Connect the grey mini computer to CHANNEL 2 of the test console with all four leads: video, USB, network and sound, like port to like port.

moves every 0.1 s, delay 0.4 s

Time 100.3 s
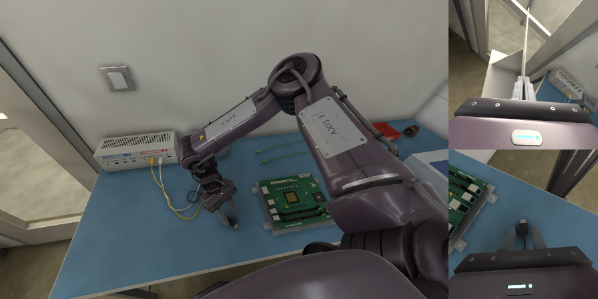C546 R509647307539582458426500433033e539540330 L331557263471563572573466559003e391550162 E475546

hold
hold
hold
hold
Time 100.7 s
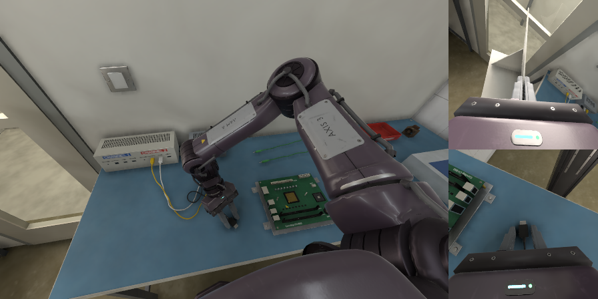C546 R509648306539582458426500433033e539541330 L331557263472563572573466559003e391550163 E475546

R502499500
hold
hold
hold
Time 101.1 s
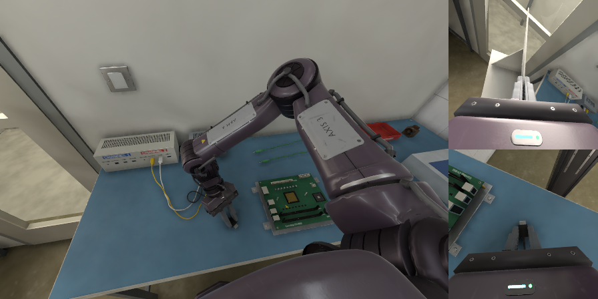C546 R509648306539582458426500433019e539541330 L331557263472563572573466559003e391550163 E475546

R501490499e499491498
R500479500500498502500
R496471503500491506500
R492466506500484510500
R489465508501478513500
R487466510502475514500e502467488
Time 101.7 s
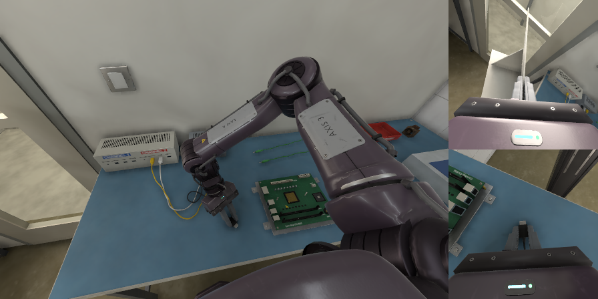C546 R509645306538582458426500433019e540537329 L331557263472563572573466559003e391550163 E475546

R486469510502473513500
R484472511502472512500
R482475513503472511500
R479478514504472510500
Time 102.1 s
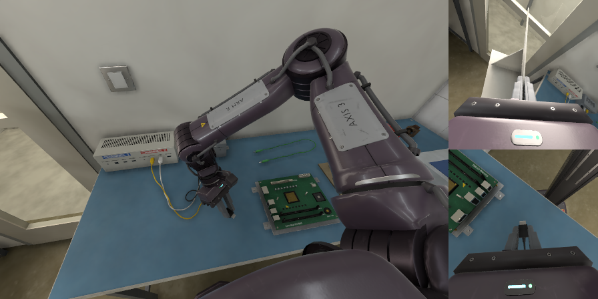C546 R505631310534589469447491416019e544524326 L331557263471563572573466559003e391550163 E475546

R477483515504472509500e488481485
R474487517505471508500
R471491519506471506500
R468495520506471505500
